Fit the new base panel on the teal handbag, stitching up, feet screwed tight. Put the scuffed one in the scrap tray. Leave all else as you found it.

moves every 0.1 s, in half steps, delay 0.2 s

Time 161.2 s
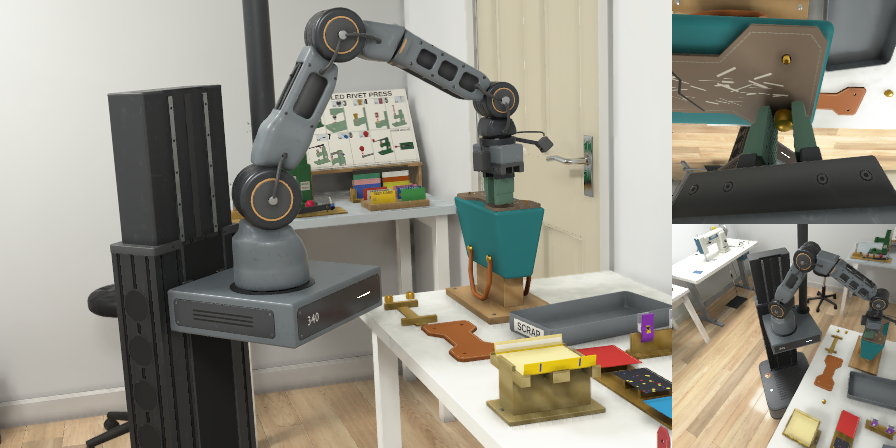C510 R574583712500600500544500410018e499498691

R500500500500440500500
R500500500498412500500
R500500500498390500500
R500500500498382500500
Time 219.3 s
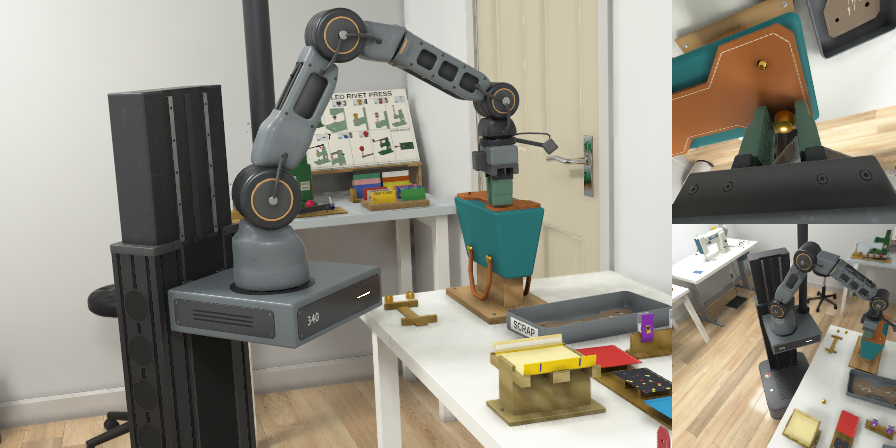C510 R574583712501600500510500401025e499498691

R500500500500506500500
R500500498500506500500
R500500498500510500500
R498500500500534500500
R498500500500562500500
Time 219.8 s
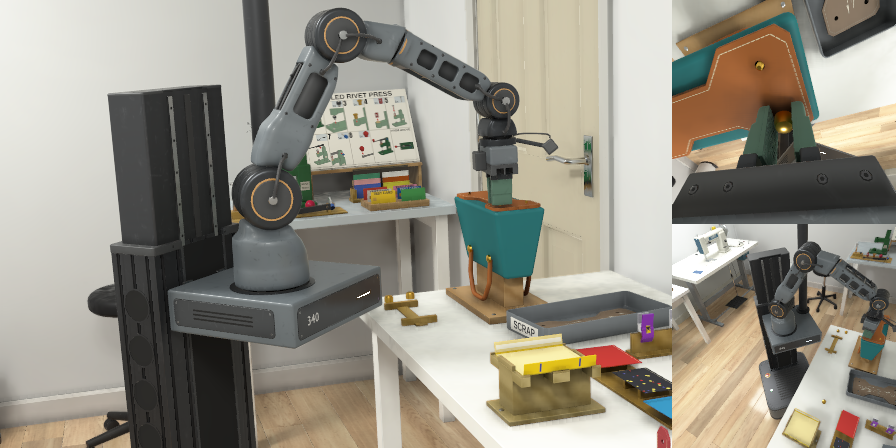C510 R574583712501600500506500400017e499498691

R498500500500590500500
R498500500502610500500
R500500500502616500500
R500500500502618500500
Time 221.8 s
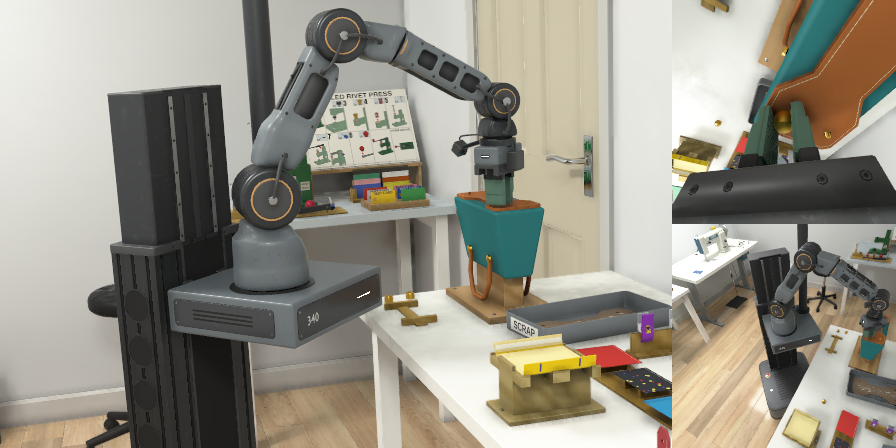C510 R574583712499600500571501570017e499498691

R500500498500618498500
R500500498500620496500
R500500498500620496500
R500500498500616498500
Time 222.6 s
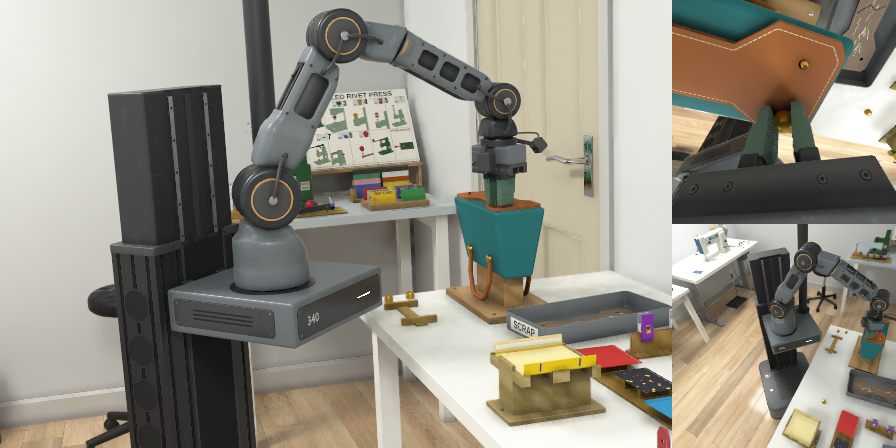C510 R574583712499600500552501415017e499498691

hold
hold
R500500498500496498510
R500500498500494498507
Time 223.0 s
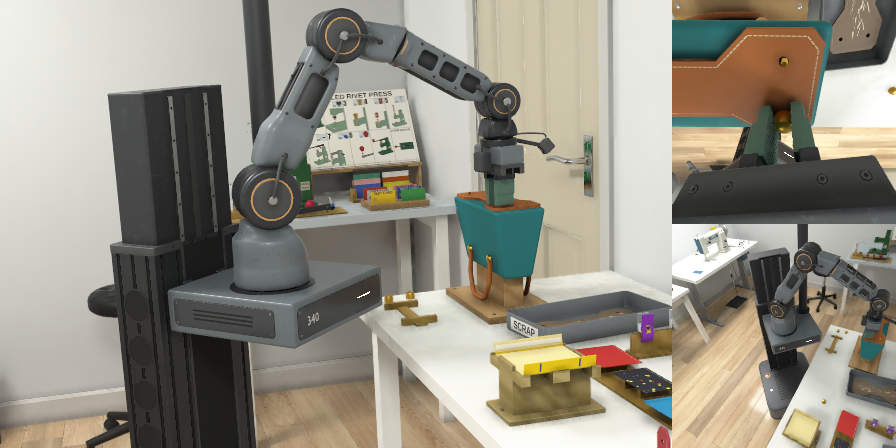C510 R574583712499600500540501409017e499498691

R500500498498492498500
R500500500498486500500
R498500502500464500500
R500500500500438500500
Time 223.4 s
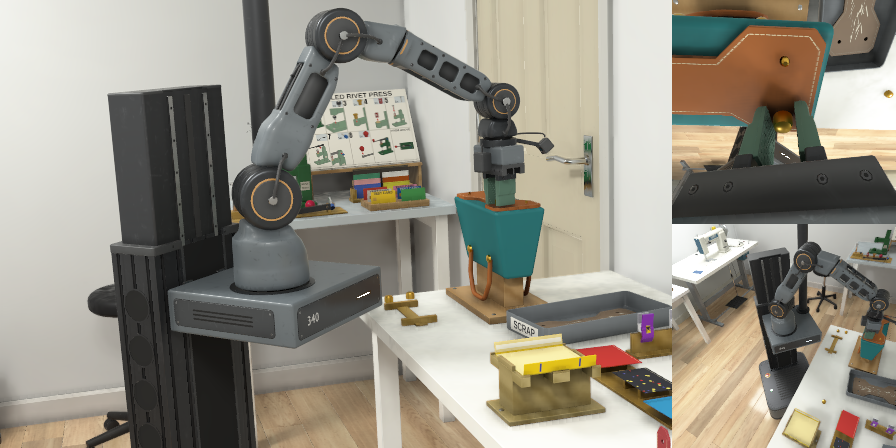C510 R574583712500600500546500411024e499498691

R500498498500412500500
R500500500498392500500
R500500500498382500500
R500500500500380500500
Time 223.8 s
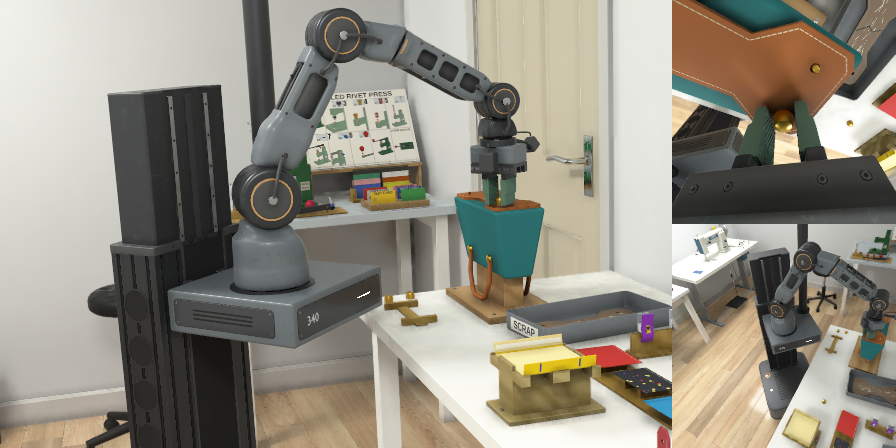C510 R574583712500600500589500455024e499498691

R500500500500382502500
R500500500498382500500
R500500500498380500500
R500500500498380500500
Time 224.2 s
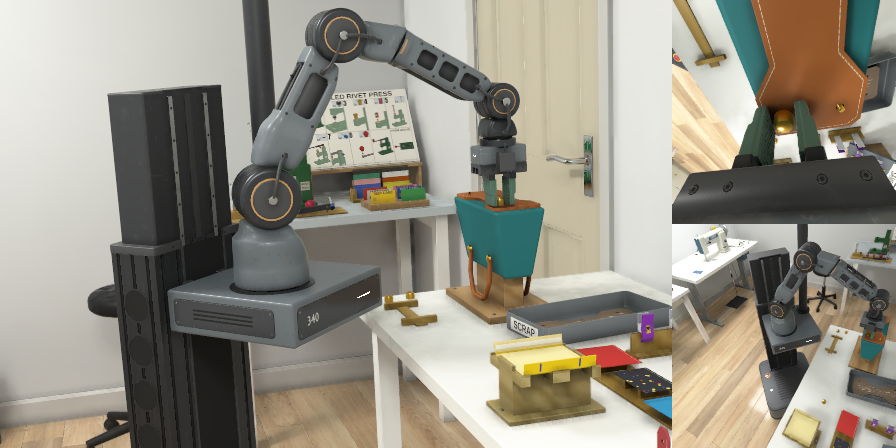C510 R574583712500600500591500541024e499498691

R500500500498382502500
R500500500498382502500
R500500500500382500500
R500500498500382500500
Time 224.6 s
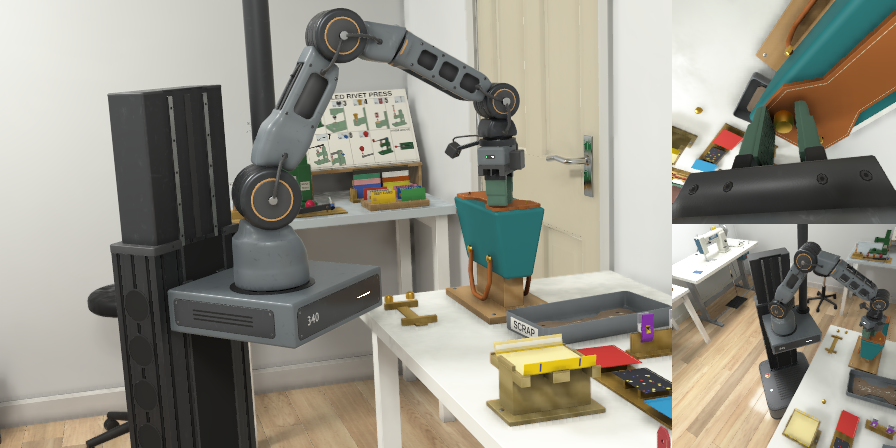C510 R574583712500600499524501597024e499498691

R500500498498382500500
R500500500498380500500
R498500500498380502500
R498498500498382502500
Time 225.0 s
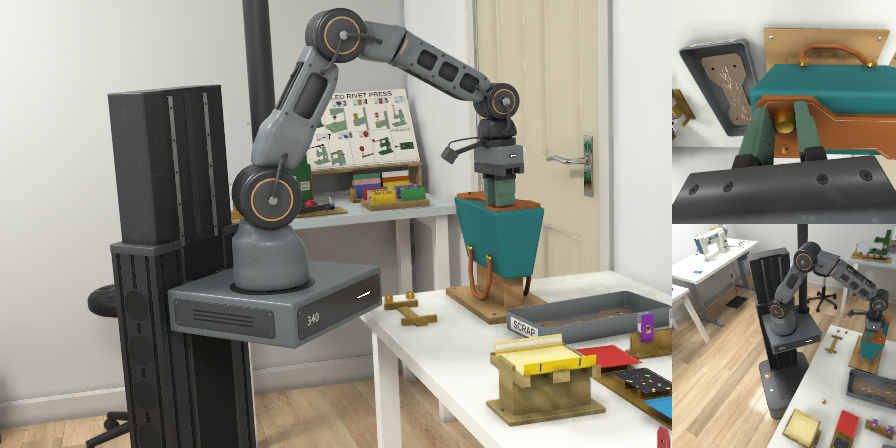C510 R574583712500600500449500586024e499498691

R500500500500382500500
R502500500500380500500
R500500500498380500500
R500500500498382500500
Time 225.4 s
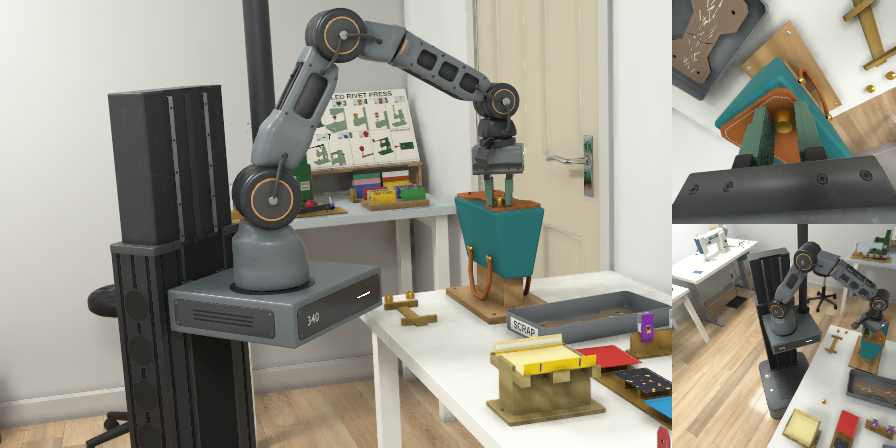C510 R574583712500600500400500503024e499498691

R500500500498382500500
R500500498500382500500
R500500500500382502500
R500498500498384500500
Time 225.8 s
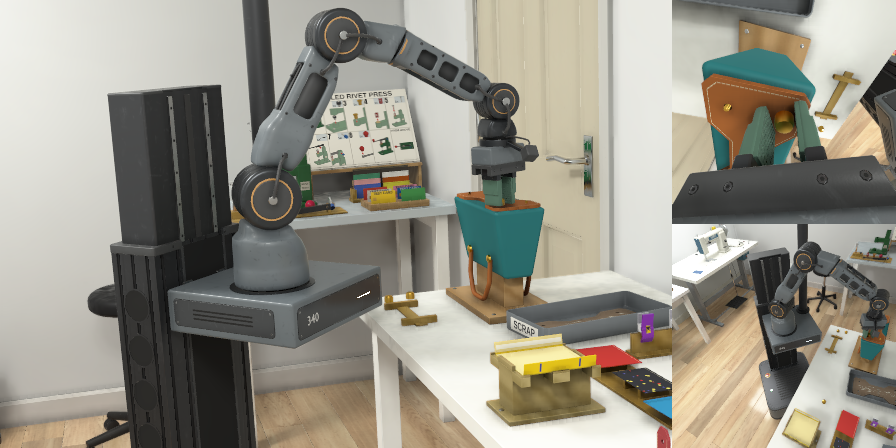C510 R574583712500600500435500424024e499498691

R500500500498400500500
R500500500500424500500
R500500500500456500500
hold
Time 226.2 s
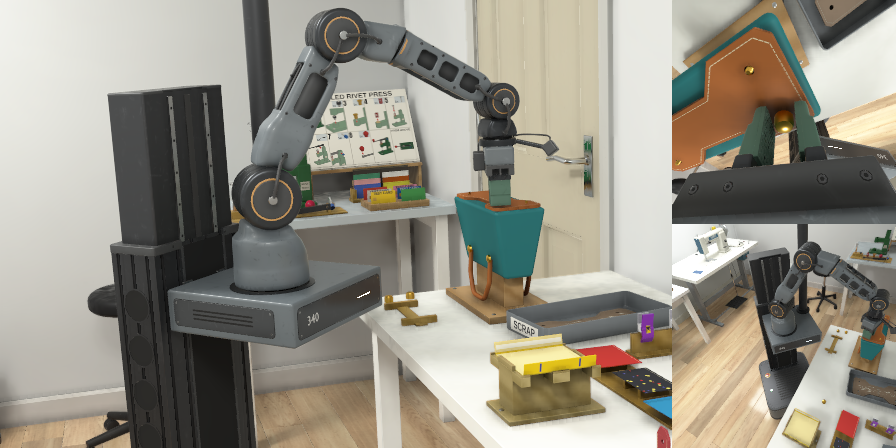C510 R574583712500600500504500400024e499498691

hold
hold
R500500500500504500476
R500500500500506500500
R500500500500506500500
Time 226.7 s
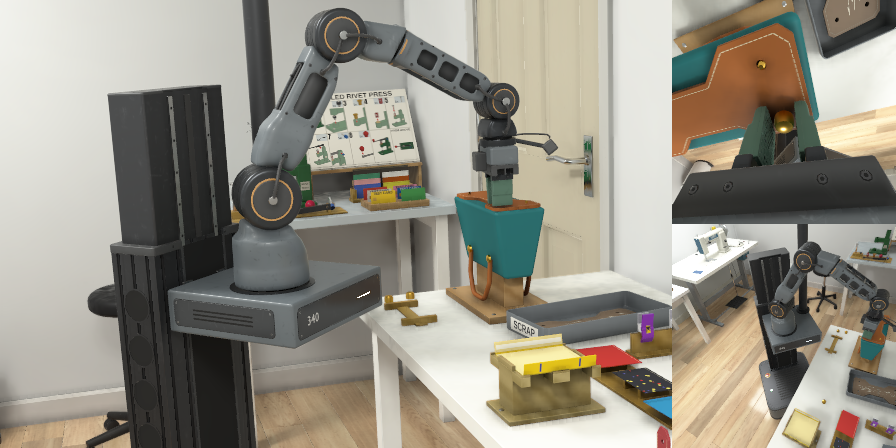C510 R574583712500600500510500401024e499498691

R500498498500512500500
R500498500500534500500
R500498500502560500500
R500498500502588500500
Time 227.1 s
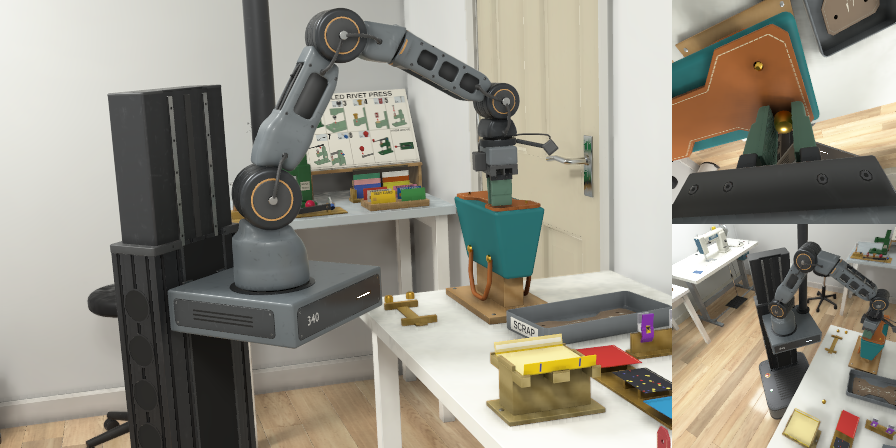C510 R574583712500600500501500400018e499498691

R500498500502610500500
R500500500502618500500
R500500500502618498500
R500500500502618498500
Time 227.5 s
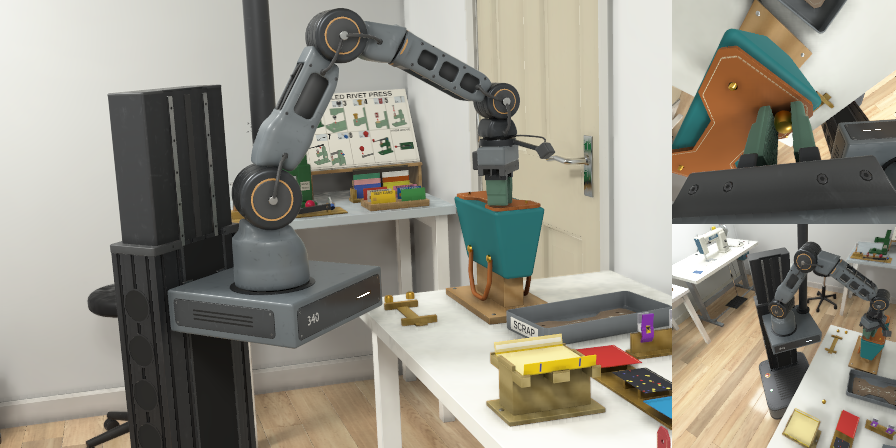C510 R574583712500600499436499423018e499498691

R500500500502618498500
R500500500502618496500
R500500500502620496500
R500500500502620496500
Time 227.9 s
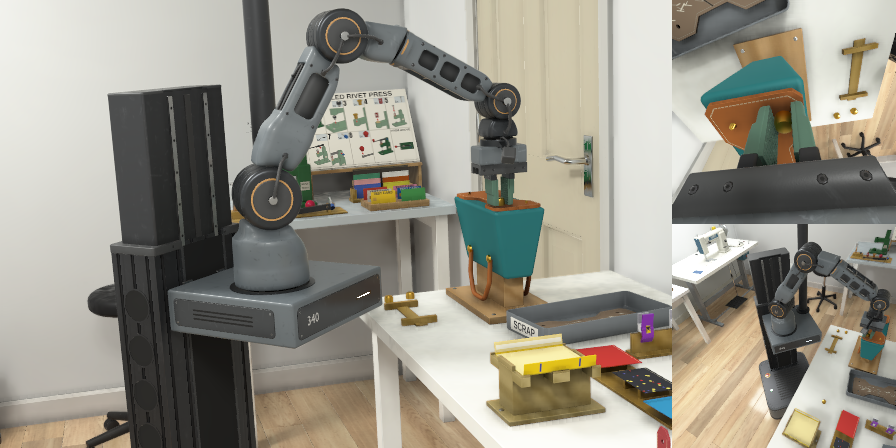C510 R574583712499600499400499501018e499498691

R500500500502618496500
R500500500500618496500
R500500500500618498500
R500500500500620498500
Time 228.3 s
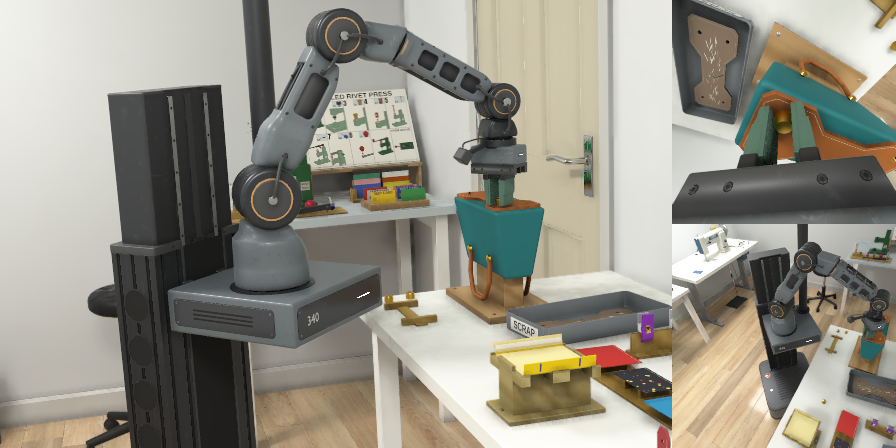C510 R574583712499600500431499572018e499498691

R500500500500620498500
R500500500500618498500
R500500500500618498500
R500500500500620498500
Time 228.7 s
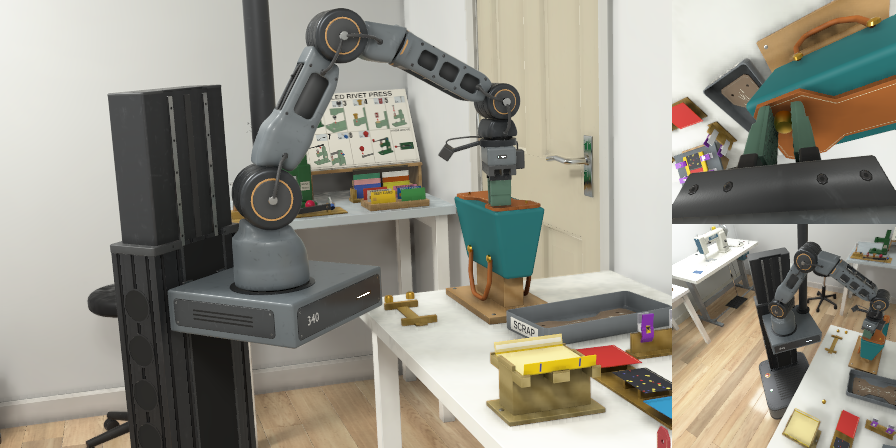C510 R574583712499600500524500597018e499498691

R500500500500620498500
R500500500500618498500
R500500498500618498500
R500500498500620498500
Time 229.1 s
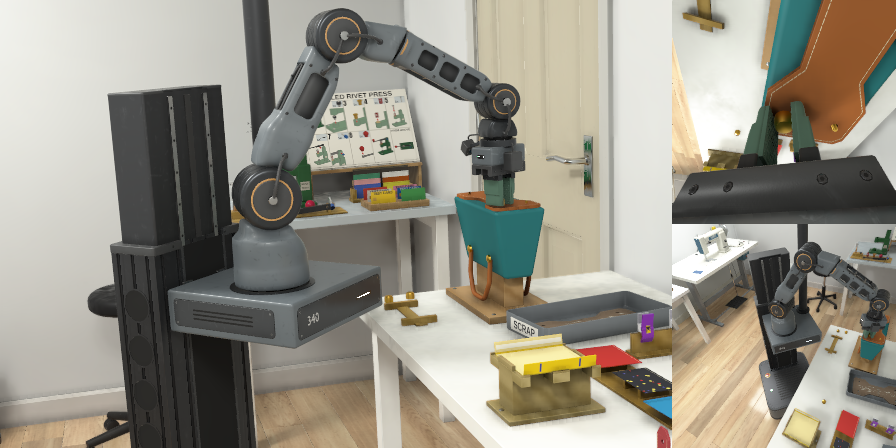C510 R574583712499600500591501542018e499498691

R500500498500620498500
R500500498500618496500
R500500498500616496500
R500500500500600498500
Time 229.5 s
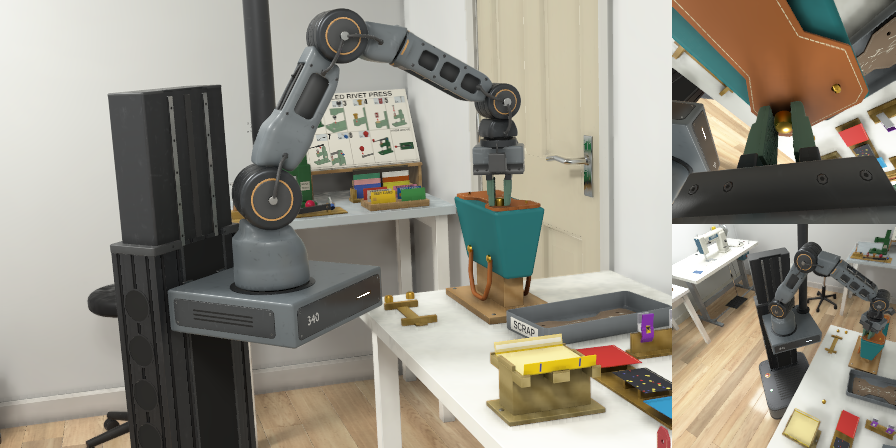C510 R574583712499600500594501466018e499498691

R500500500500576498500
R500500500500544498500
hold
hold
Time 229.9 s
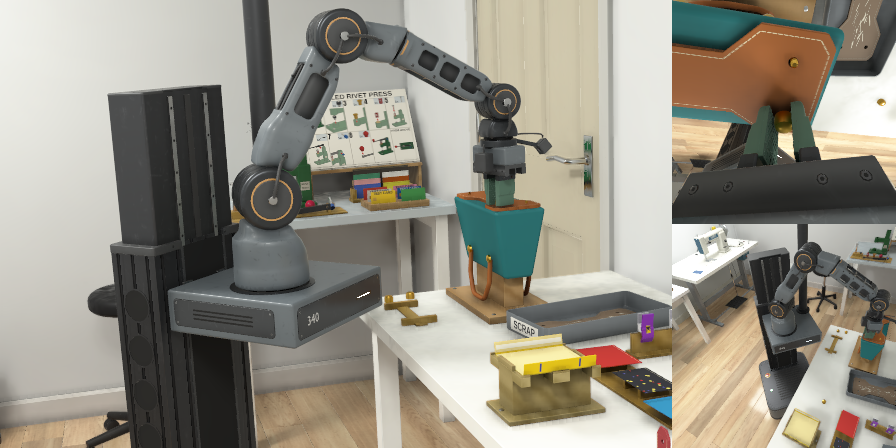C510 R574583712499600500547501412018e499498691

hold
R500500498498496498510
R500500498498494498507
R500500498498494498500
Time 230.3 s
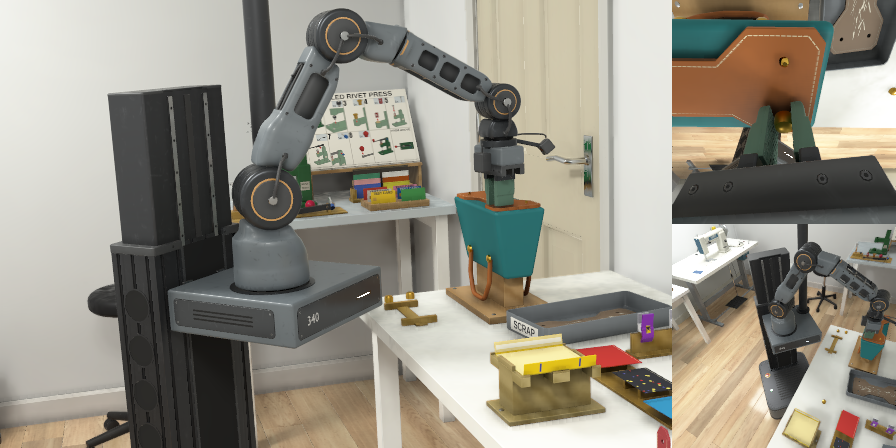C510 R574583712499600501542501409018e499498691

R500500500498488498500
R500500500500466498500
R500500500500438498500
R500500498498412500500
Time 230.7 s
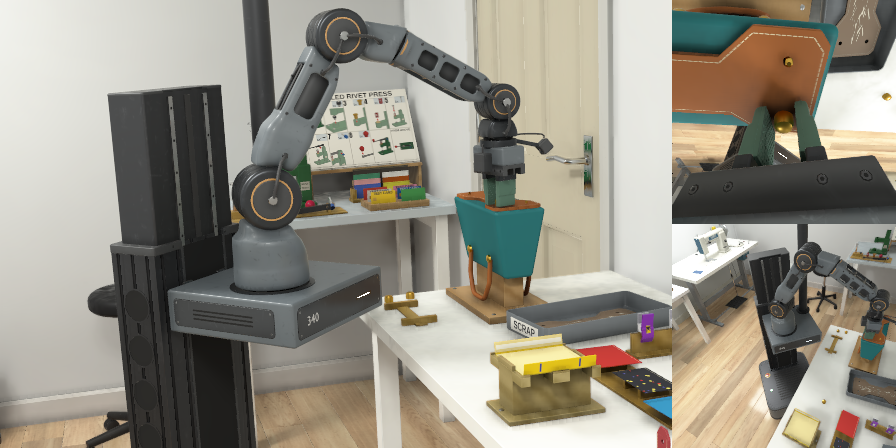C510 R574583712500600500554500416025e499498691

R500498500498392500500
R500500500498382500500
R500500500498380500500
R500500500498380502500
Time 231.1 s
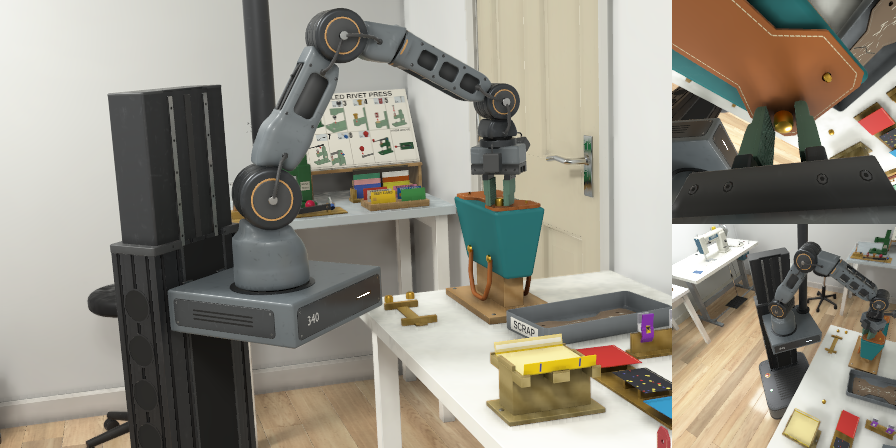C510 R574583712500600500594500465025e499498691

R500500500500382502500
R500500500500382500500
R500500500500382500500
R500500500498380500500
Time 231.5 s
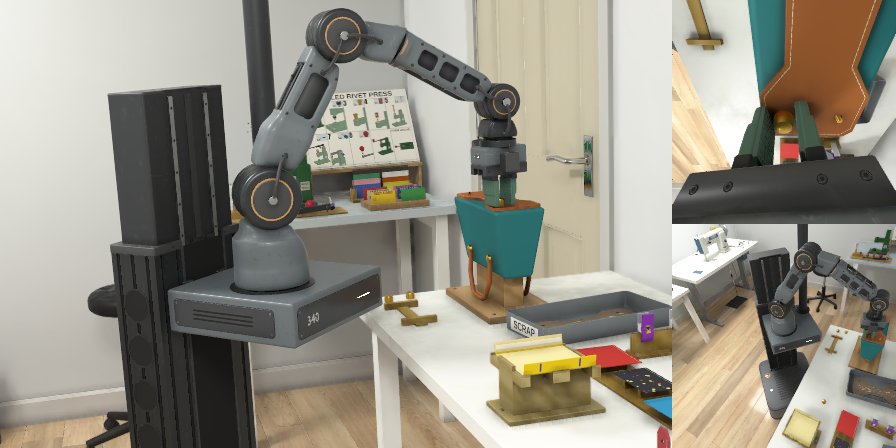C510 R574583712500600500580500561025e499498691

R500500498498380500500
R498498500498382500500
R500498500498382502500
R500500500498380502500
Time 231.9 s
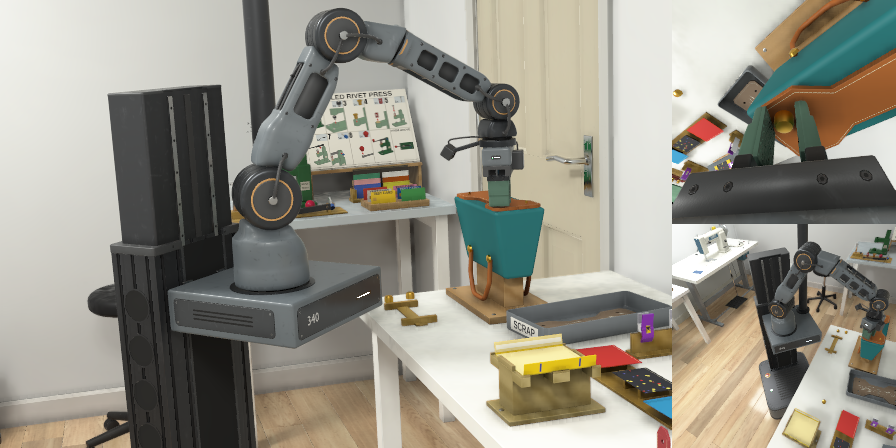C510 R574583712500600500513500599025e499498691

R500502500500380500500
R500500500500382500500
R500500498498382500500
R500500500498380500500
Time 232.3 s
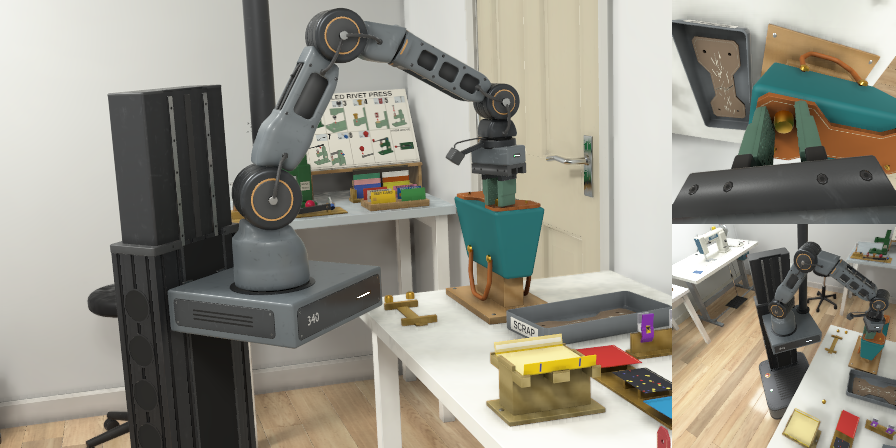C510 R574583712500600500424500565025e499498691

R500500500498380500500
R500498500498382500500
R500500500498382502500
R500500500500382502500
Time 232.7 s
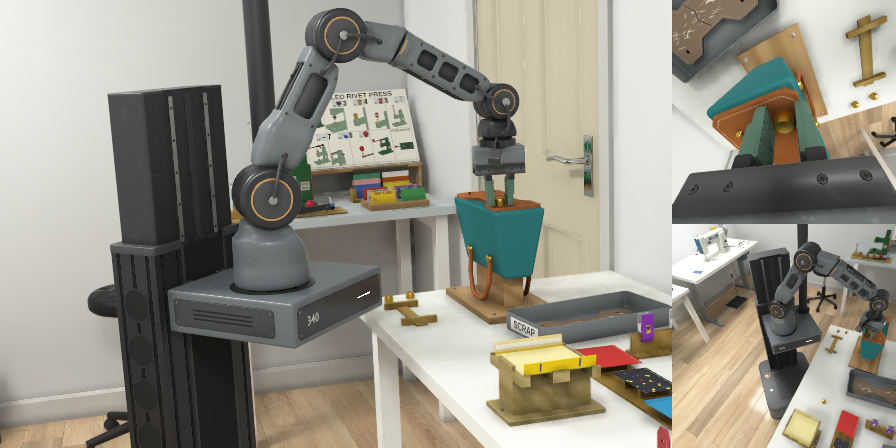C510 R574583712500600500400500491025e499498691

R500500500500380500500
R500500500500380500500
R500500500498384500500
R500500500498402500500
